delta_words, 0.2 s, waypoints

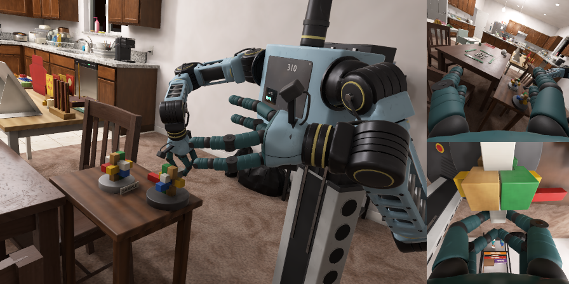R -54 404 968, 20 93 32, -81 -3 59, 17, tips 18 -16 131, 19 17 131, -19 5 126, -19 -5 127. L 25 126 471, -88 7 47, 42 -36 84, 112, tips 19 66 131, 19 -66 131, -19 -66 131, -19 66 131. Base. Camera 1251, 3 30 95, 99 -11 0

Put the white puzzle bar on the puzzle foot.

R left 5 up 1 near 7 tipaway 0 close 15t500522491i499464476m500480487r500521486 L right 0 tipaway 0 B500500500
